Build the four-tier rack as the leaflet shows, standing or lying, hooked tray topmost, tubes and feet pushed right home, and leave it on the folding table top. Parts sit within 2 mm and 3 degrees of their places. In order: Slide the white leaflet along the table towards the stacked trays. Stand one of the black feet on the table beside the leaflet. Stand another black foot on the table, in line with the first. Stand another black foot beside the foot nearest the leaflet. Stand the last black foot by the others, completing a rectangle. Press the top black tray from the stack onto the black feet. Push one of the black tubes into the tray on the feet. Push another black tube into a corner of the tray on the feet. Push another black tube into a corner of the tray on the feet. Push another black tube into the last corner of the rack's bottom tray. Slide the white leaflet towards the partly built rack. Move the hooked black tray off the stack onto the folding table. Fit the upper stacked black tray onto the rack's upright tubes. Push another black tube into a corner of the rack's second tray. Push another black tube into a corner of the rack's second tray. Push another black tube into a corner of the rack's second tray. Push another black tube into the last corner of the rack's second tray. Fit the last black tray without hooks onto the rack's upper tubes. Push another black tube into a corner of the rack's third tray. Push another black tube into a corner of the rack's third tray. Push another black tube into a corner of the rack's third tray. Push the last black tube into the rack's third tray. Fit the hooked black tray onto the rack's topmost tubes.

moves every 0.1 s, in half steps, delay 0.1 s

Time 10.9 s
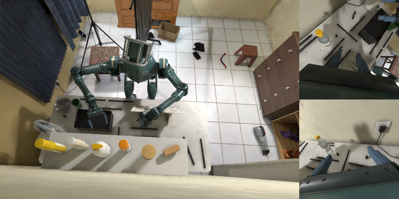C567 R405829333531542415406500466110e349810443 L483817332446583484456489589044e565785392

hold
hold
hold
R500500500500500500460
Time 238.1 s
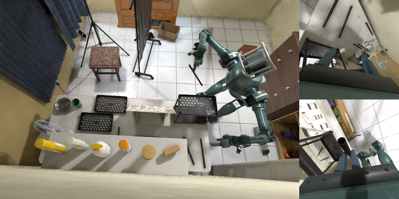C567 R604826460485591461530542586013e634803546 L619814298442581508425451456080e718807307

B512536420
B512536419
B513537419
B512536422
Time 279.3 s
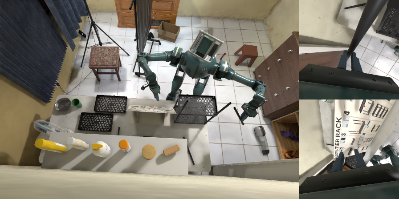C567 R518818385524586454462551577032e487802476 L683815343477585453485545588013e734812414

B508461537
B509460537
B509460537
B508460537
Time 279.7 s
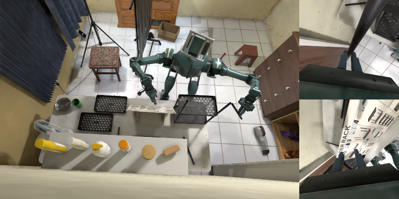C567 R512818376529586457453551572032e472802464 L681814353483585451475545586013e724812429

B508461537
B508461537
B508461537
B508461537
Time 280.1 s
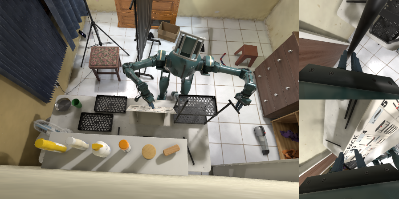C567 R508818367533586461445551566032e458802449 L678815363489585449465545582013e712812444

B508462535
B508463535
B508463535
B508464534
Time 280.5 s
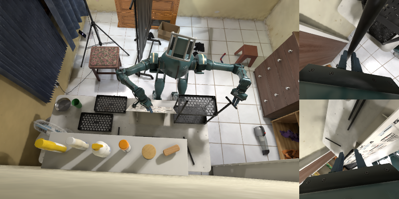C567 R504818358537586465439551560032e445802434 L674814373494585448456545578013e699812457

B507465532
B507466531
B506467531
B506469530
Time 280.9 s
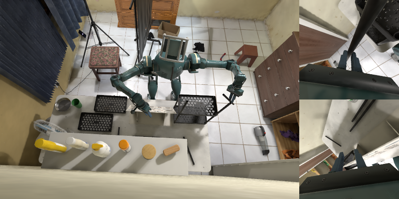C567 R502818349541586469433551553032e436802418 L669814381500585448449545573013e685812467

B506470528
B506472526
B506473526
B505475524
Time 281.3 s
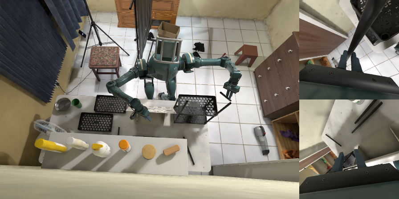C567 R501818342543586472429551547032e429802405 L665814387504585448443545569013e673812475

B505476522
B504478520
B504479519
B503481518
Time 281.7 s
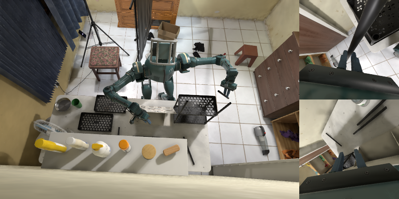C567 R501818336545586475426551543032e424802393 L661814392508585448438545565013e663812480

B503483516
B503486514
B503488512
B502489510
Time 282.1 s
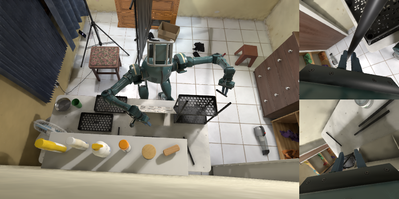C567 R501818331546586477424551539032e422802385 L659814396510585449435545562013e656812484

B501491508
B501494505
B501496504
hold
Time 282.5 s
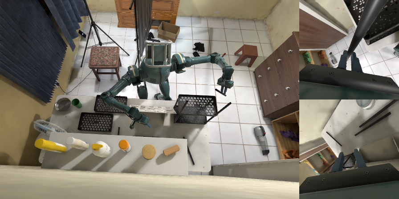C567 R501818329547586478423551537032e420802381 L657814397511585449434545560013e652812485

hold
hold
hold
hold
R498506507508508498500 L494498502497494505500
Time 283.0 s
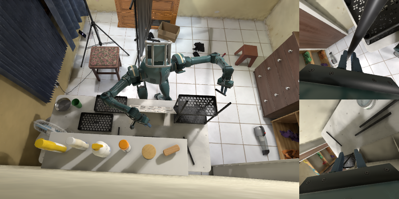C567 R501818329547586479423551537032e420802380 L657814397511585449434545560013e652812486

R494514515515516495500 L490496503493488511500
R490528520518522492500 L484492508490484514500
R488538523522526491500 L477490512489482516500
R490546520525526492500 L473490513489482518500
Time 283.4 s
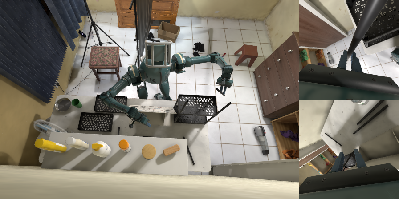C567 R500822332548586481429550550032e418804381 L655814398510584446426542553013e651812488

R492552515525526492500 L475490513489482518500
R492556509524528490500 L473488513489480518500
R494558506524528490500 L471486514489480518500
R496562499525526492500 L471488514489482516500
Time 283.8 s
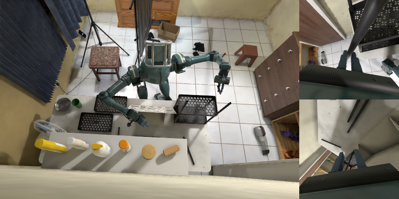C567 R498833335551585487445544572032e413809385 L649811401507580440414535537013e651814492

R498566494525526492500 L473490513489482516500
R501570489524528490500e495514504 L473488513489480518500
R501572485524528490500 L473486513487480519500
R504574480524528490500 L473488513487482519500
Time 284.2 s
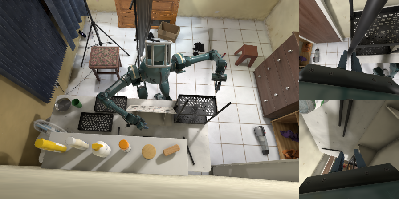C567 R498848334555583492465531588032e411814386 L643808404506575434406525521013e650815497

R506580475524526490500 L473490513489482518500
R509586470524526490500 L475488513489480516500
R510586465523528493500 L475488513489482516500
R508584466521526493500 L478490511490484516500
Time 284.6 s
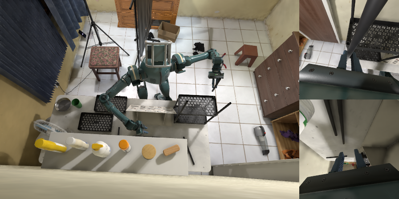C567 R499865329560580496486516598032e413819384 L637806407506570428401513505013e649817501

R510578472518522492500 L484492509492484515500
R506562479513514494500 L489494506493488511500
R503542489508510498500 L492498502494492508500
R501522496504506499500
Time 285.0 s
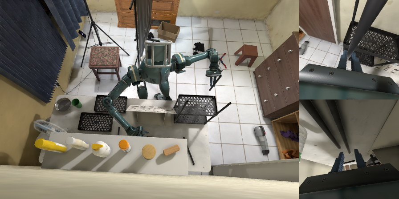C567 R501882323564577497503502600032e418826380 L633804409507566425400502493013e648818503

R502510499 L500500500
R502504499 L500500500500500500500
Re501490497
hold
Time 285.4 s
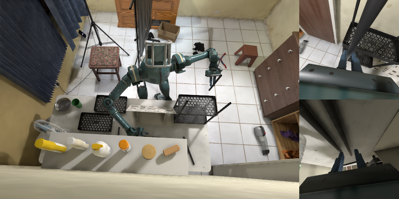C567 R501885322564577497505500600032e419828380 L632804409507565424400500491013e648818504

R500498500
hold
hold
R492512496
R487526494500502500500
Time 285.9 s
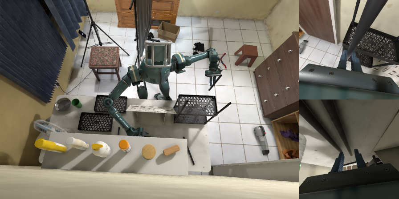C567 R501885322564577497505500600032e419826379 L632804409507565424400500491013e648818504

R492530496
R497528499
R500520500
R500512500
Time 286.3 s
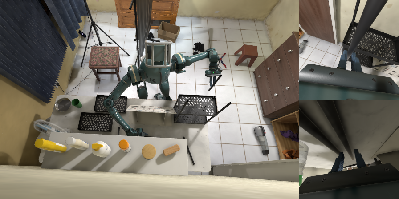C567 R499891321564577496506500600032e419829379 L632804409507565424400500491013e648818504

R500506500
hold
hold
R500500500500500500468
hold
